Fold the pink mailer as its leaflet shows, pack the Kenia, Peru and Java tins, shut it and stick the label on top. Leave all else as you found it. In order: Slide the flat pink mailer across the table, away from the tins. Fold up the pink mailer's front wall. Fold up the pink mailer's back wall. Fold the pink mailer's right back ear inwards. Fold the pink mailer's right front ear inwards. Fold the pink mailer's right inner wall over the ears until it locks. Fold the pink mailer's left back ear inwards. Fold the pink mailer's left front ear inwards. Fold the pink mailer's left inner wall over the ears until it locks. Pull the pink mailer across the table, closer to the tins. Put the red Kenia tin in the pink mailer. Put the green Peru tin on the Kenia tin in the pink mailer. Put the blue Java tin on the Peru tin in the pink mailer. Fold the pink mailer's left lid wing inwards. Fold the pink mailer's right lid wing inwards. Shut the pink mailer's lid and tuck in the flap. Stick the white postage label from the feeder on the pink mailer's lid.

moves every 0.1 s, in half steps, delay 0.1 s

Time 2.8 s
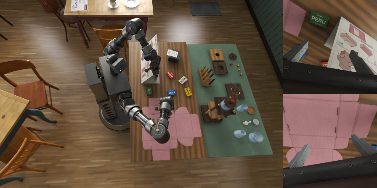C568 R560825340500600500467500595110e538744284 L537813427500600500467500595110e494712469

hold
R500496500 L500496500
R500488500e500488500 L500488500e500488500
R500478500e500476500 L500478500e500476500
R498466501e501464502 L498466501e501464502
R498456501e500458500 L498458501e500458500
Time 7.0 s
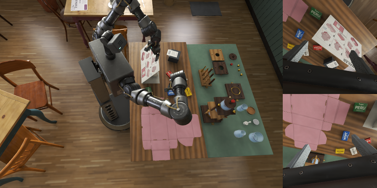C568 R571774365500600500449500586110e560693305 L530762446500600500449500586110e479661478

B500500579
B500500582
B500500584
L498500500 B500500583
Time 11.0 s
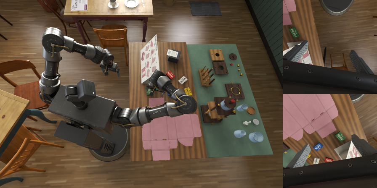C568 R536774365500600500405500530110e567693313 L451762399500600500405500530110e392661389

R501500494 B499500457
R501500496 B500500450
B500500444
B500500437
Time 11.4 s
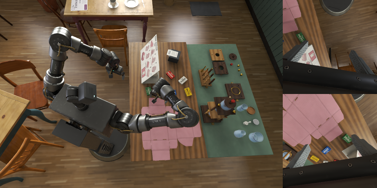C568 R542774350500600500409500542110e566694295 L462762393500600500409500542110e402661391

B500500430
R500498496 B500500426
B500500423
B500500419
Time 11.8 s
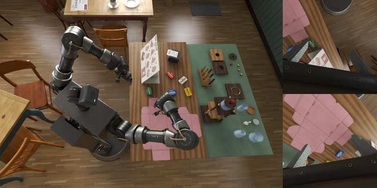C568 R547774325500600500419500559110e561694265 L478762383500600500419500559110e418661392

R498500500 L500500500 B500500415
R498500500 B500500414
B500500413
B500500413
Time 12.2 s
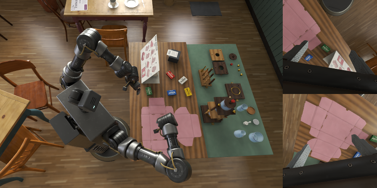C568 R547774289500600500438500578110e541694224 L496762364500600500438500578110e444661388

B500500414
B500500416
B500500420
B500500424
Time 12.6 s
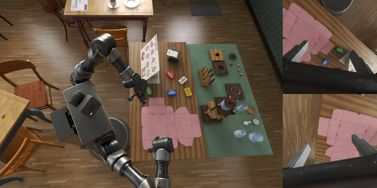C568 R540774261500600500456500590110e524694202 L506762345500600500456500590110e458661381

B500500428
B500500433
B500500439
B500500447
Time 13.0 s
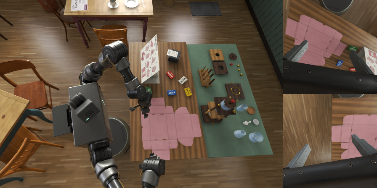C568 R527774236500600500476500597110e499694182 L512762326500600500476500597110e473661371

R500500503 B500500454
B500500461
B500500470
R500498503 L500500503 B500500478
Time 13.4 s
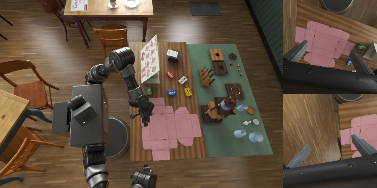C568 R516774221500600500490500599110e481694172 L513762312500600500490500599110e481661363

B500500487
R502498504 L499500504
hold
hold
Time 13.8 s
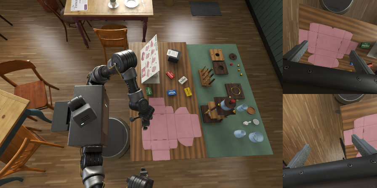C568 R512774217500600500494500600110e475693170 L513762308500600500494500600110e483661360

hold
L500498500
hold
hold
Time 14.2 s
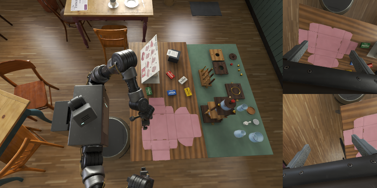C568 R512774218500600500494500600110e475693170 L513762309500600500494500600110e483661360

hold
E504500
E521498
E551494
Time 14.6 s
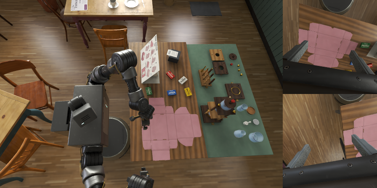C568 R512774218500600500494500600110e475693170 L513762309500600500494500600110e483661360

E586490
E616486
E636484
E643483
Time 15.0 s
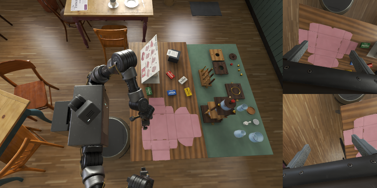C568 R512774218500600500494500600110e475693170 L513762308500600500494500600110e483661360

E635484
E614487
E580491
hold
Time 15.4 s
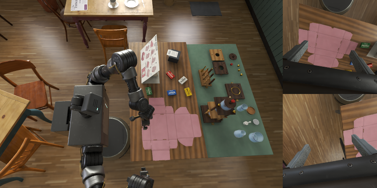C568 R512774218500600500494500600110e475693170 L513762309500600500494500600110e483661360

hold
hold
hold
hold
hold
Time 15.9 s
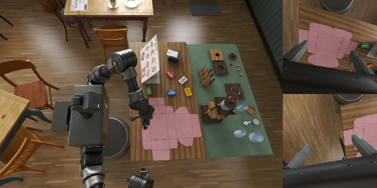C568 R512774218500600500494500600110e475693170 L513762309500600500494500600110e483661360

hold
R523506509499490490460 L511514511497484518460
R545512517497482480460 L527528522492466536460
R561514526497476476460 L544540533487456543460
R562510530497476478460 L552542535483456541460
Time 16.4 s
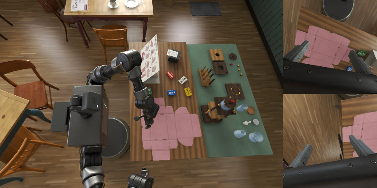C568 R517775219509600499486502599092e477693171 L516765311485599496479501598099e490666364

R556506529497476476460 L552544535482454539460
R548502527499476476460 L550542535482454537460
R544502527499476476460e515502509 L548540533482454535460
R546502529499476478460 L548542531484454535460
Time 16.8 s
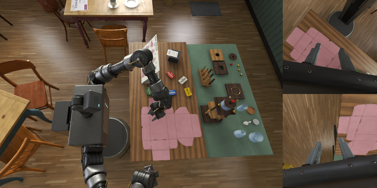C568 R529777225524597501470507595038e482694173 L527774318463590475449503586041e506682380

R548506531501474478470 L550544533484454537466
R548506533501474478500e520534493 L550544533484454537500
R544510533503474478500 L548544531486452537500
R538514534503476478500 L542542527488452537500
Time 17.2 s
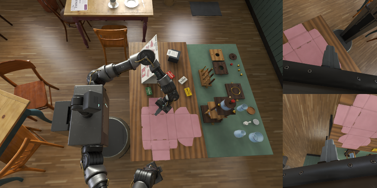C568 R539778232538592507455512588000e486697174 L537783325454575452424494565000e515702396

R536518534503476476500 L538542526490454537500
R536526536503476476500 L538542526490454539500
R534532536505478478500 L538542526492456540500
R532540534507482478500 L538542526491456542500
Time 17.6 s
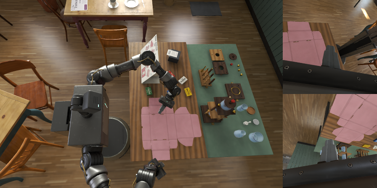C568 R546782239550585516443518580000e490704173 L545792330455557432411475538000e517722408

R528544532507484478500 L535544524493456542500
R524548528505488478500 L533542522493456542500
R520550525503490480500 L533542522493456544500
R518552525503494482500 L533544524493456544500
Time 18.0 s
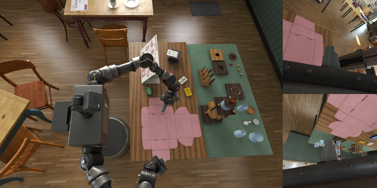C568 R552792245560576525438524575000e494715171 L553800335463541417415450513000e515741416

R517552523503498484500e518554501 L531544524495458544500
R515554521503500484500e518556503 L531544524495458544500
R515554519501502484500e520558507 L529542522495458544500
R515556519501504484500 L527544522493458544500
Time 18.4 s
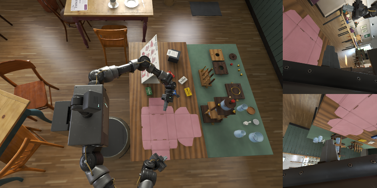C568 R556802250568568527440530574000e498726172 L559809340479529407434425492000e511757421

R515556517499508486500 L527542522493458544500
R517554517499510488500 L529544524493458546500
R517552517499512488500 L527544524493458546500
R517550515497514488500 L525544524493458544500
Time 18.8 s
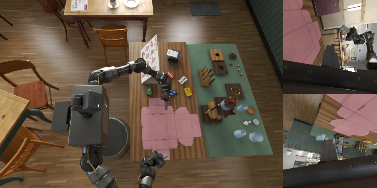C568 R559813253575562522447536577000e503740175 L565818344499521402465408481000e504771425

R515546513497514490500 L523542523491458544500
R517542513497514490500e522556533 L523540523491458544500
R517542511495516492500 L520540525491458544500
R519542513495518492500 L521538523489458543500
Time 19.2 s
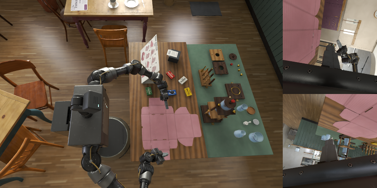C568 R563823256581557513458542581000e507753180 L570827349521519404501402481000e495783428

R521544515494520494500 L519538523487458543500
R523548515494522494500 L518540525487458543500
R527548516496522496500 L516536525487458543500
R527546516498522498500 L514536525487458543500
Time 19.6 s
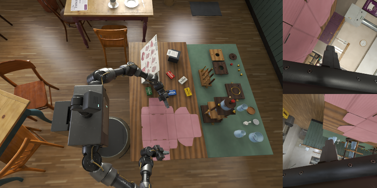C568 R567833259584554498472547584000e513762192 L573835354542521412535407494000e486793429

R525544514502522500500 L512534525487458541500
R523540511504518502500 L511532523487456541500
R521536509506514506500 L511532523485456541500
R519532509507508508500 L510530525484456539500
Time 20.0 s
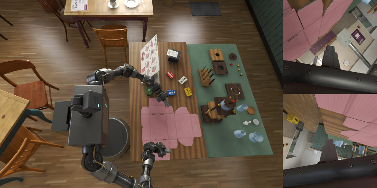C568 R572842261583555487484545588000e512777199 L576842359560529425560422517000e477800429

R516528507509506509500 L509528525484456539500
R516526505511504509500 L507528524486456539500
R514524505513502511500 L505526522486456539500
R514522503513498511500 L503526522484456539500
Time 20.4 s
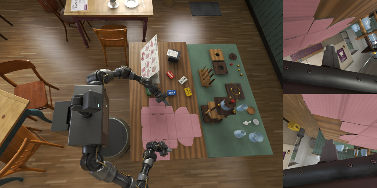C568 R576848263578561488485538591000e506789201 L578848364571540442569443545000e472805428

R512522503515496513500 L501524522484454539500
R512522501517496513500 L501522522486454539500
R512524501519494515500 L501522522486454539500
R512522499519492515500 L501522522486454537500
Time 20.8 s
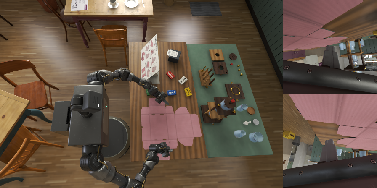C568 R578852263573569496480526594000e499797201 L578852369573555460563469571000e470809425

R512522497521488517500 L497522520486454537500
R512522497523486517500 L495520520486454537500
R510522495521486519500 L495518520488454539500
R508518497519488517500 L495518516490456537500
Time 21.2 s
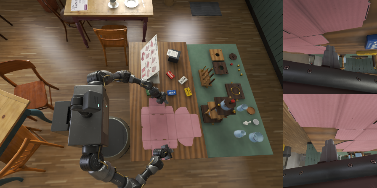C568 R581857262563576513470509595000e496800201 L577857373567570476541491591000e472810420

R506510498513492511500 L497512510495472524500
hold
L498500502500498502500
hold
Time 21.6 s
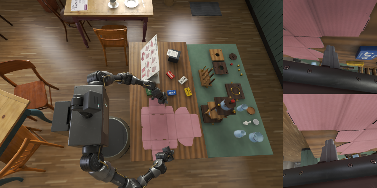C568 R582859262557579522465499594000e497799200 L577859375560579484526500596000e477811415

hold
R504518500 L504518500
R508534500500498500500 L506534500
R504536500 L502536500
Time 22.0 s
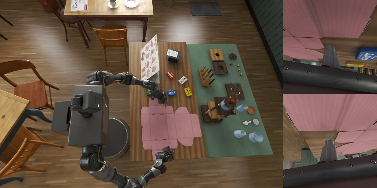C568 R582861262557579522465500594000e497799201 L577861375560579484526500596000e477811415

R492522498 L492524500
R459510489 L459512489
R423510479 L421510479e444520523
R398510470498500502500 L398510470
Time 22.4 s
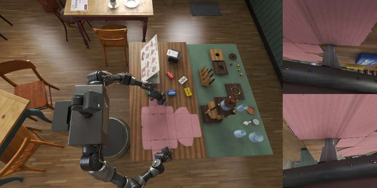C568 R579864261558578522464500593000e494801201 L574864374561578484526500597000e474812414

R390510469 L390510467
R398510470e439494442 L398510470
R402510472e441488444 L402512470
R402510472e439486446 L402512472
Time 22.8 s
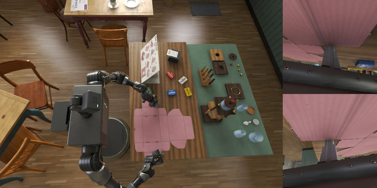C568 R557864255559578522465500594000e479801185 L552864368561577484526500597000e456817420

R400510472e437488450 L400514470
R398510470e435486452 L398512470
R398510470e435482454 L398512470
R400510472e436480458 L398512470
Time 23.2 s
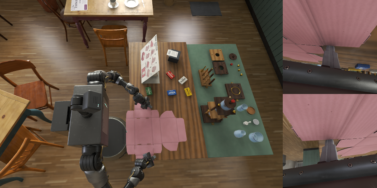C568 R540864250559578522465500594000e469798178 L535864363561577484526500597000e446819423

R405510474e438480464 L406512472
R431510482e455488477 L429510480
R460508492e479494491 L461510490
R486500499 L486500495
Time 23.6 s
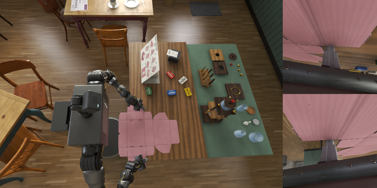C568 R525864246559578522465500594000e457795170 L520864359561578484526500597000e434819424

R496488500 L496490498
R498472500 L498474498
R492462502502500500500 L498462496500502502540
R453478513512496501500 L497472480498512500540
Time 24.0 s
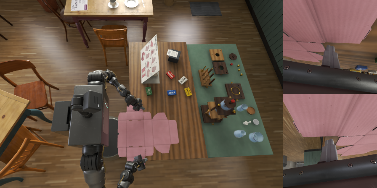C568 R524861245558579522464500593000e457793169 L519861358560579484526500596000e433819425

R413498521524490501500 L498488464498522496540
R389502519528488500500 L497498452496528496540
R385492513524488495500 L495498450496530496540
R387484511521490491500 L497500452496530498540
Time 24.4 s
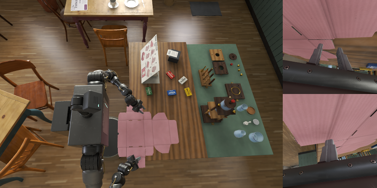C568 R506859249556574537459486590000e447789164 L518858351558577474540501591045e437818425

R387482511519490489500 L497502452498530498538
R389482511517490485500 L499500454498530498500
R389484517515490481500 L495500452498530498500
R388494525513488479500e433504510 L495502452498530498500
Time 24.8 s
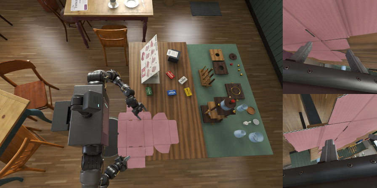C568 R484855251558564550451479584000e432783161 L518858341553575461559501581090e443818424

R391504537513488477500 L497502450500530498500
R403516550512488475500 L497502450500530500500
R414528563510486473500 L497502450500530500500
R429542576508484472500 L497502448500530500500
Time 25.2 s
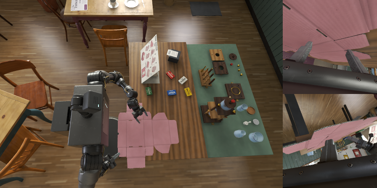C568 R463856259563550560441481578000e418786165 L517858331544575451574500567090e451818422

R445552585506486472500 L497504448500530500500
R464556590506486474500 L497502448500528500500
R480556595505486476500 L495504452502526502500
R496550598507486478500 L497502454502524502500
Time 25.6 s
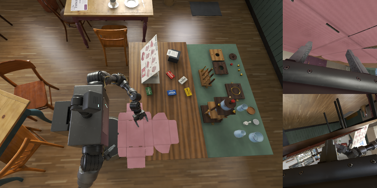C568 R453867276565534568430490571000e408800179 L516859320534575443586500551090e460818416

R506540601507488480500 L497502458502524502500
R516520593503490484500e520556567 L496502462502522500500
R521502587501492490500 L496502466502518500500
R522492573496494496500 L498502470502516500500
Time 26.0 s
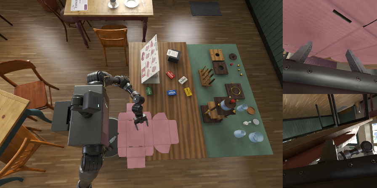C568 R454873296563523574424498565000e408814195 L515859312524576439593500536090e469818410

R518490559494496500500 L500500472502514500500
R510494535 L497502484
L498500494
hold
